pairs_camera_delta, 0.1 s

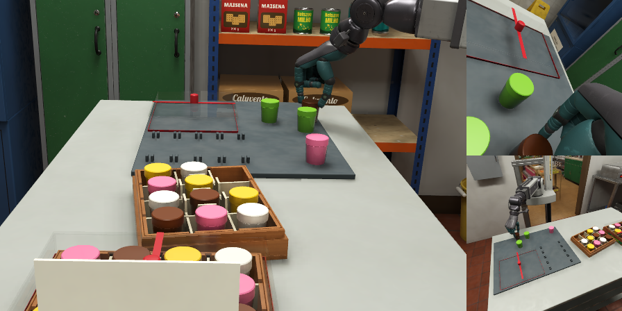R 168 -123 1279, -4 94 33, -80 -22 56, 17, tips 15 19 122, 16 68 123, 7 35 83, -9 31 75, -18 31 67. Base. Camera 1240, 3 -94 -33

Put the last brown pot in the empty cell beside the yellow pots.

position x=+1 y=-17 z=-6 grip=-17 thumb thumb_x=+2 thumb_y=+23 thumb_z=-6 index index_x=+2 index_y=-20 index_z=-4 middle middle_x=+0 middle_y=-2 middle_z=-4 ring ring_x=+1 ring_y=-1 ring_z=-4 little little_x=+2 little_y=+0 little_z=-4 | base forward=+0 left=+0 turn_left=+0.0
